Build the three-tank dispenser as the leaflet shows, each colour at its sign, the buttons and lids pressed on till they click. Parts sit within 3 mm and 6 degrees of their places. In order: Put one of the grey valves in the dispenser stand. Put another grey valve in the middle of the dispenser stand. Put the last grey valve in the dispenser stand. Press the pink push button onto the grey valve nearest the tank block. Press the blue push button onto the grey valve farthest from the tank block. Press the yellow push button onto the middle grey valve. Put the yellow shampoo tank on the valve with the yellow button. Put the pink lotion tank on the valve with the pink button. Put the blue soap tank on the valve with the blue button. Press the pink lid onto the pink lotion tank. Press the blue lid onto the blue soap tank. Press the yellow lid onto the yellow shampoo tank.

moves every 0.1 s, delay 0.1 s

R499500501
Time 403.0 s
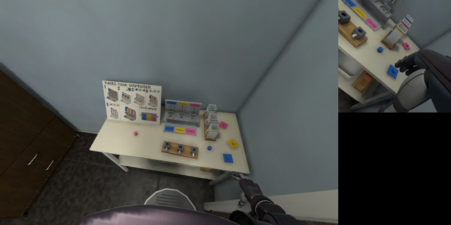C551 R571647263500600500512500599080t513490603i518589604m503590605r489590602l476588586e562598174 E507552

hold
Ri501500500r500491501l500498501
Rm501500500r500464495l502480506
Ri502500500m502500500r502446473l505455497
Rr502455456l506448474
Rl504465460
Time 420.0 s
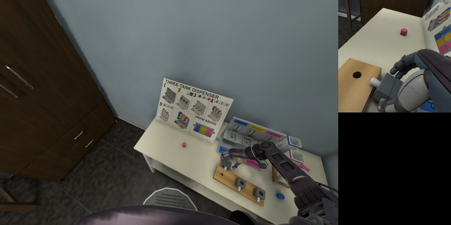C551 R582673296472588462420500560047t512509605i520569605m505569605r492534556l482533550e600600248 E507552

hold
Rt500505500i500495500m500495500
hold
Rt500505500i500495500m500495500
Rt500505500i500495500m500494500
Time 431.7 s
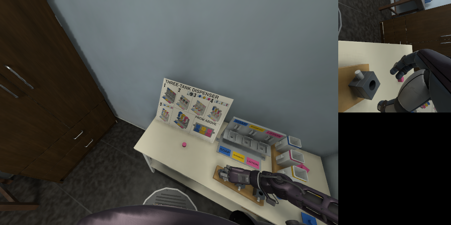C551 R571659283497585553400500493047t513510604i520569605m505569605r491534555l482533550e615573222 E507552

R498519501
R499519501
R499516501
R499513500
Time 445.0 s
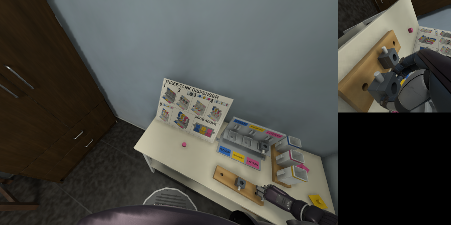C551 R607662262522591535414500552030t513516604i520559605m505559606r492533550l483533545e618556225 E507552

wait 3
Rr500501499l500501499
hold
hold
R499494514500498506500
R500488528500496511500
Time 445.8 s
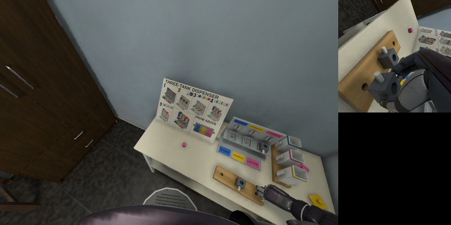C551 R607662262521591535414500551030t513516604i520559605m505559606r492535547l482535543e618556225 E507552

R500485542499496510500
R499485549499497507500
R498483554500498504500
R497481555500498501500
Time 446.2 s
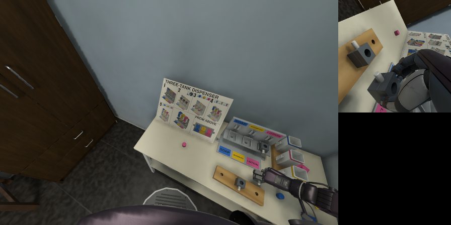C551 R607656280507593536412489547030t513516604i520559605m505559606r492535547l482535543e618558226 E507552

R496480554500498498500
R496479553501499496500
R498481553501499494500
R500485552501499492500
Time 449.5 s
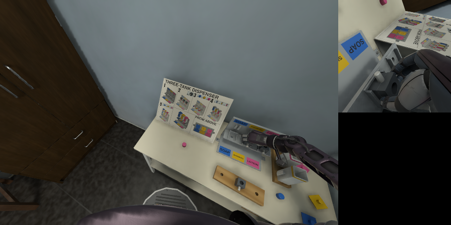C551 R610654321519590538410500544030t512516604i520559605m505559606r492535547l482535543e613579240 E507552

Rt501507499i499496499m500496499
R499499500t500499500i500501500m500501500r500499500
Rt500497500i501503500m500503500r500499500
Rt500496500i501505500m500505500
Rt500493500i500510500m500511500r500500503l500500502
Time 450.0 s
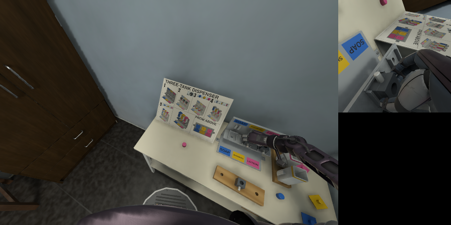C551 R610654320519590538410501544034t512514604i520561605m505560606r492535547l482535543e613579240 E507552

Rt500495500i500508500m500508499r500499503l500499503
Rt500498500i500505500r500499506l500499505
R498499500i500501500
hold
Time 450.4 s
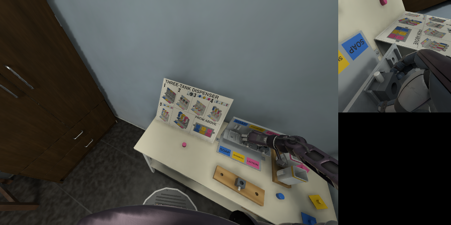C551 R609654320519590538410501544048t512508604i520569605m505569605r492534551l482534546e613579240 E507552

Rm501500500r500500502l500500501
Rr500500502l501499502
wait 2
R498492499
R497484497
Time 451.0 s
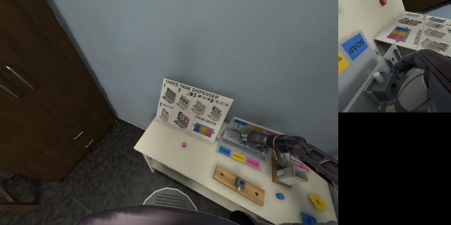C551 R609653320519590538410501544048t512509604i520569605m506570605r492534555l482532550e613579240 E507552

R497477495
R496475492
R491475482499501498500
R486478469498501497500
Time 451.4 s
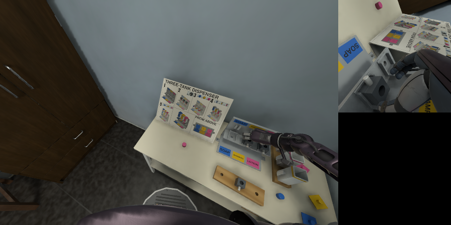C551 R608645318519590538410501544048t512509604i520569605m506570605r492534555l482532550e616572237 E507552

R482486459498501496500
R480496454498501496500
R479505453499501496500
R480511454500501497500
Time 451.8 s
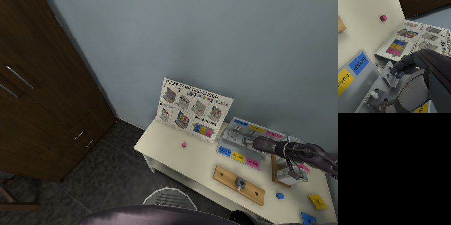C551 R602640303525590536411507546048t512509604i520569605m506570605r492534555l482532550e619556228 E507552

R480517455501502498500
R480522457502502499500
R481527459505502500500
R482530464507502502500
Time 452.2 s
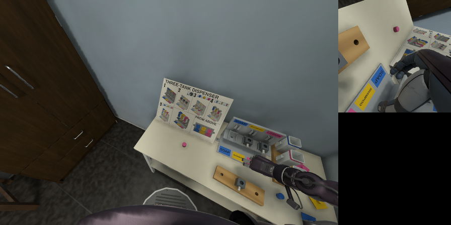C551 R595646284529589536413509548048t512509604i520569605m506570605r492534555l482532550e618549225 E507552

R486529474508502503500
R491525484507501502500
R495515492504501501500
hold
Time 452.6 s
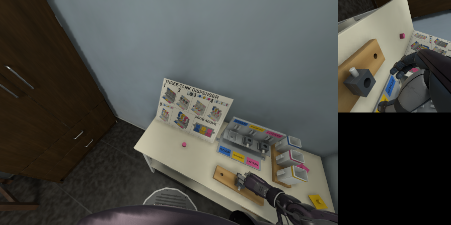C551 R590658273528585545414501551048t512509604i520569605m506570605r492534555l482532550e618558225 E507552

hold
hold
hold
hold
R499500502
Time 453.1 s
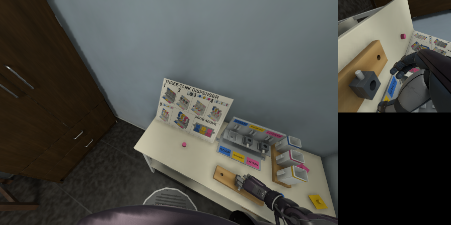C551 R589659272528585546414500551048t512509604i520569605m506570605r492534555l482532550e618560225 E507552

hold
hold
hold
R499507500
R499514500501500500500
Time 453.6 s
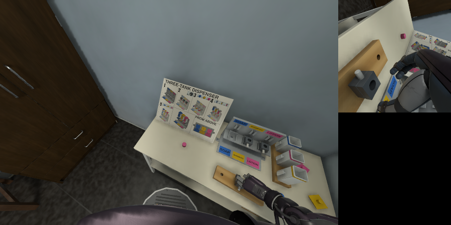C551 R589659272528585545414500551048t512509604i520569605m506570605r492534555l482532550e618560225 E507552

R499518500
R499518500
R498516500
R498512500
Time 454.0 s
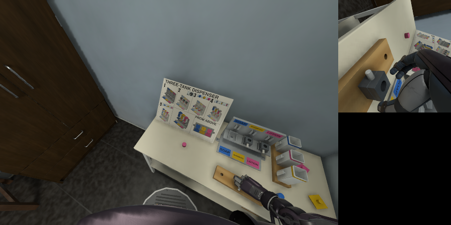C551 R589666272527584546414500551048t512509604i520569605m506570605r492534555l482532550e617566225 E507552

R499508500
R499505500
hold
R499501501
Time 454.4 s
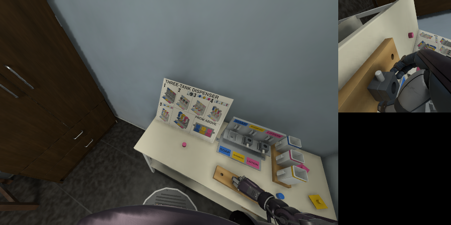C551 R589670272527584546414500551048t512509604i520569605m506570605r492534555l482532550e616570226 E507552

R499500501
hold
Rt500505500i500495500m500495500
hold
Rt500505500i500495500
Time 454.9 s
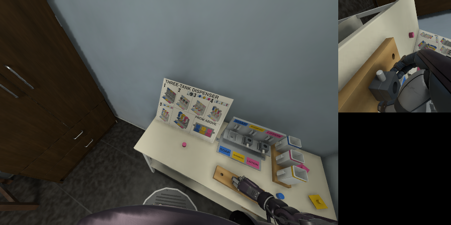C551 R589670272528584546414500551047t512510604i520569605m506569605r492534555l482532550e616570226 E507552

Rt500504500i500495500m500496500
Rt500504500i500495500m500496500
Rt500504500i500495500m500496500
Rt500501500i500497500m500496500
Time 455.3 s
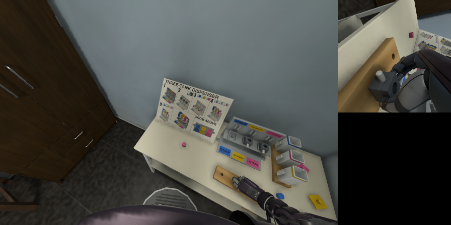C551 R589670272528584546414500551035t512515604i520562605m506563605r492534555l482532550e616570226 E507552

Ri500499500m499500500
Rt501511498i499495499m499496499r500500499l500500499
Rt502521495i499490498m499492498r500500498l500500498
Rt503528492i498486496m500488496
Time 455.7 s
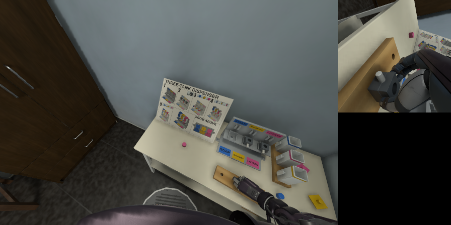C551 R589670272528584546414500551032t512516604i520561606m505561605r492534555l482533549e616570226 E507552

R499497500r500500497l501500498
R499494500i498484496m500487496l501500498
R499490501t502526492r500500498
R499487501r500500498l500500498
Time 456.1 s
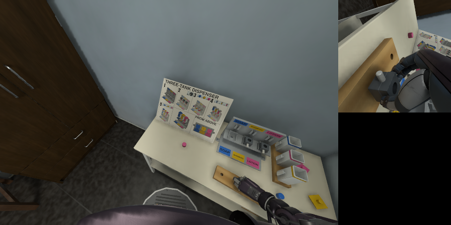C551 R589669272528584546414500551030t512517604i520560605m505560605r492533552l483533547e617569225 E507552

R499484500
R499483500t502527491i499486496r500500498l500500498
R498489500
Rr499501498l500501498
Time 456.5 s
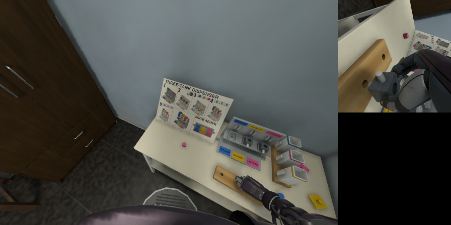C551 R589662272528584546414500551030t512517604i520560605m505560605r492533550l483533545e618564225 E507552

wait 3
Rt503527491r500501499l500501499
hold
hold
R496492509
R493484519
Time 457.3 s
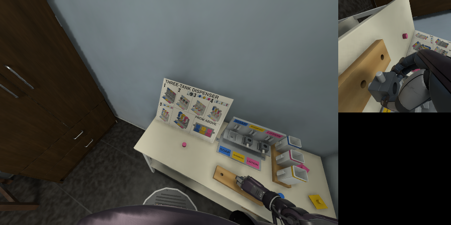C551 R589662272528584546414500551030t512517604i521560605m505561605r492535548l482535543e618563225 E507552

R492478532502499499500
R491476543504497498500
R492476550505496497500
R494478554505496496500
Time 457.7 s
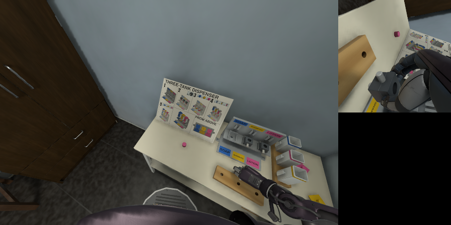C551 R587654284528583549413500550030t512517604i521560605m505561605r492535548l482535543e618560226 E507552

R497481556504498497500t504527492i498485496m499487495r500501499l500501500
R500484555503498498500
R503489550501499500500
R505493546499500502500
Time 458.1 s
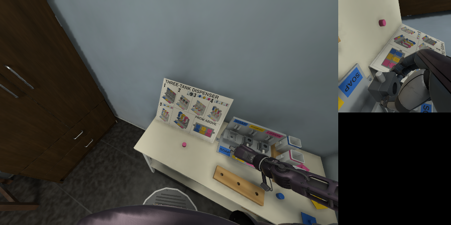C551 R586647306529579554411501546030t512517604i520560605m505560605r492536547l482535543e618565231 E507552

R507496542497501503500
R509500538496502504500
R510504530495502504500
R506504516
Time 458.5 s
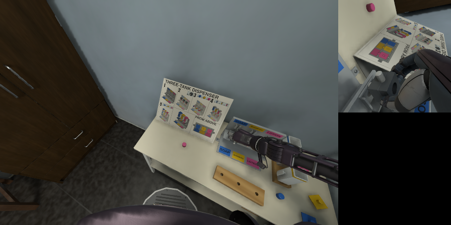C551 R589646323526582551412499547030t512517604i520560605m505560605r492536547l482535543e617565245 E507552

hold
R499499499500501500500
hold
hold
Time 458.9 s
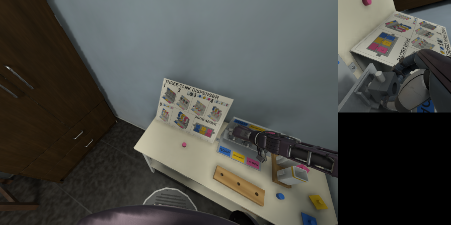C551 R591647327525584549412498548030t512517604i520560605m505560605r492536547l482535543e616564250 E507552

hold
R500501502500499499500
R501502504
R502503505500499499500
R501503504
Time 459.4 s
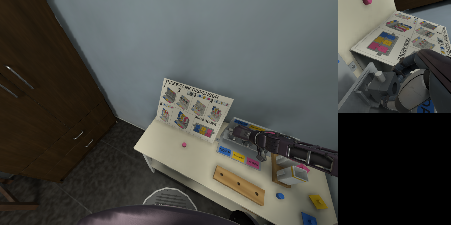C551 R592647328525584549412499548030t512517604i520560605m505560605r492536547l482535543e615564251 E507552

R500504502500500499500
R500504501
R499505500
R499505499
